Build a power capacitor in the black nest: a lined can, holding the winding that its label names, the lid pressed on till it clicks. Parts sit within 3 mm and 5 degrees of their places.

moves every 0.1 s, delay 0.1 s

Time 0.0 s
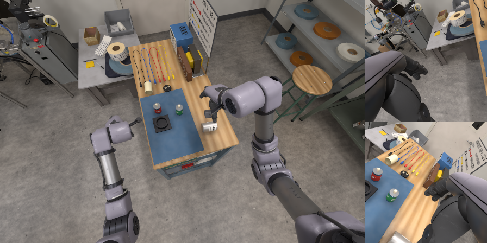C565 R526629323500600500471500596096t515488623i526605624m505606625r484606622l460602603e576641267 L427677321500600509575506434096t515512623i526395624m505394625r484394622l460398603e452649220

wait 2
Rr501490501l500498501
Rr504458494l505476507
Rr505437467l511447495
Rr503451447l512441467
Rr501479455l507464454
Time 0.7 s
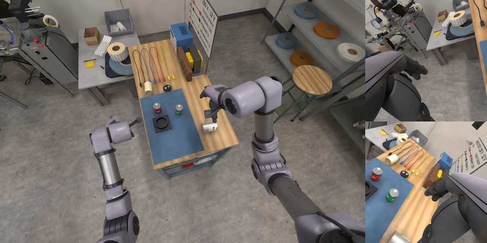C565 R526629323500600500471500596096t515488623i526605624m505606625r488561613l467573609e576641267 L427677321500600509575506434096t515512623i526395624m505394625r484394622l460398603e452649220

Rl501491467
Rr500500493l499502486
Rl500501494
hold
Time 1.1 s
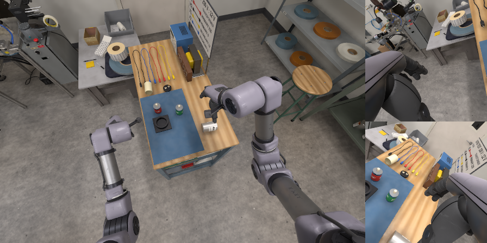C565 R526629323500600500471500596096t515488623i526605624m505606625r489540567l473538563e576641267 L427677321500600509575506434096t515512623i526395624m505394625r484394622l460398603e452649220

R498501499499500501500
R496504498498500503500
R494506496496501505500
R492508494494502507500
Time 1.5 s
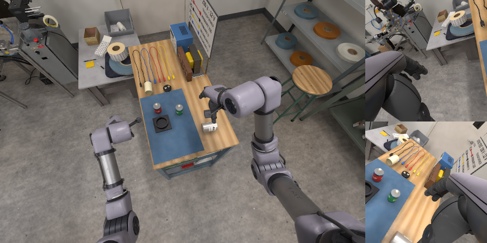C565 R525630323498600499471501596096t515488623i526605624m505606625r489540566l473538560e576641266 L427677322500600509575506434096t515512623i526395624m505394625r484394622l460398603e452649220

R489510493492502509500
R487511491490502512500
R485511488488504514500
R484512486485505515500
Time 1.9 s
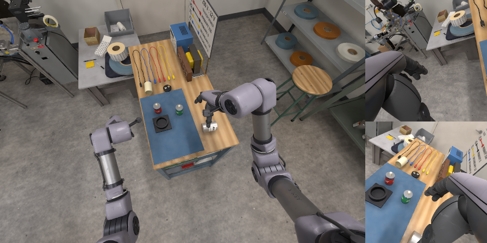C565 R520634319484598487473508596096t515488623i526605624m505606625r489540566l473538560e577642264 L427677321500600509575506434096t515512623i526395624m505394625r484394622l460398603e452649220

R482512484482506517500
R483510483480507518500
R483509482477509519500
R483507482473511520500
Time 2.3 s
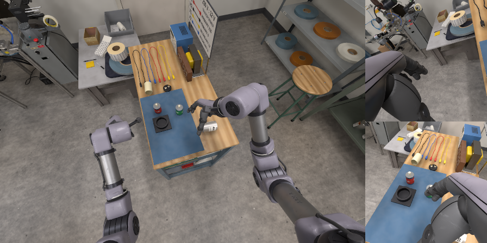C565 R511638312459585466477527594096t515488623i526605624m505606625r489540566l473538560e578644260 L427677322500600509575506434096t515512623i526395624m505394625r484394622l460398603e452649220

R483503482470512521500
R485498483467513522500
R488490486465514523500
R490481490464515525500
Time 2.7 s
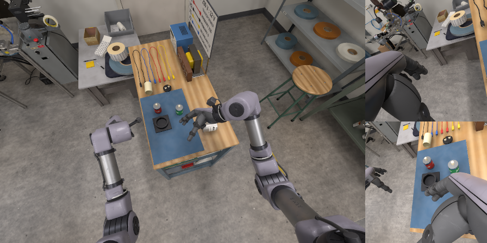C565 R503638303430547446479559578096t515488623i526605624m505606625r489540566l473538560e580647254 L427677321500600509575506434096t515512623i526395624m505394625r484394622l460398603e452649220

R493470494465514525500
R497459498465513527500
R503450503466512529500
R510443507464510531500
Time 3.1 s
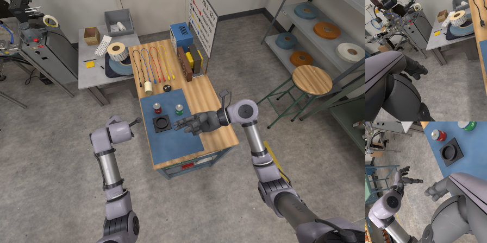C565 R499623300412487454464583543096t515488623i526605624m505606625r489540566l473538560e582648248 L427677322500600509575506434096t515512623i526395624m505394625r484394622l460398603e452649220

R518442510461508532500
R526446515458505532500
R533452520456501532500
R539459525453498533500
